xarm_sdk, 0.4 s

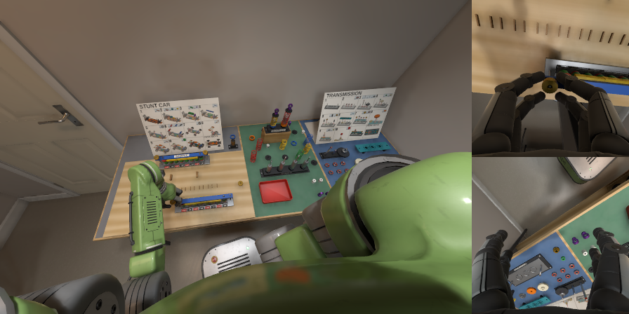R 111 -565 178, 0 0 -100, 68 73 0, 126, tips 18 -74 147, 18 74 147, -18 74 147, -18 -74 147. L 387 184 99, 0 0 -100, -8 -100 0, 16, tips 18 16 147, 18 -16 147, -18 -16 147, -18 16 147. Base. Camera 98 -22 788, 52 -16 -84, -29 -96 0
right.set_servo_cartesian([111.5, -565.5, 177.7, -180.0, 0.0, 136.9])
right.set_gripper_position(850)
right.move_thumb(18.4, -73.8, 146.7)
right.move_index(18.4, 73.6, 146.7)
right.move_middle(-18.4, 73.6, 146.7)
right.move_ring(-18.4, -73.7, 146.7)
left.set_servo_cartesian([386.7, 183.7, 98.8, -179.9, 0.2, -4.6])
left.set_gripper_position(111)
left.move_thumb(18.2, 16.2, 146.5)
left.move_index(18.4, -16.2, 146.9)
left.move_middle(-18.4, -15.5, 146.6)
left.move_ring(-18.4, 15.9, 146.5)
base.move(0.0, 0.0, 0.0)

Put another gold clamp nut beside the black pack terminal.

right.set_servo_cartesian([111.6, -565.3, 177.8, -180.0, 0.0, 136.9])
left.set_servo_cartesian([388.9, 156.1, 122.3, -179.8, 0.2, 6.2])
left.set_gripper_position(150)
left.move_thumb(18.2, 19.2, 146.5)
left.move_index(18.4, -19.2, 146.9)
left.move_middle(-18.4, -19.5, 146.6)
left.move_ring(-18.4, 19.0, 146.5)
base.move(0.0, 0.1, 0.0)
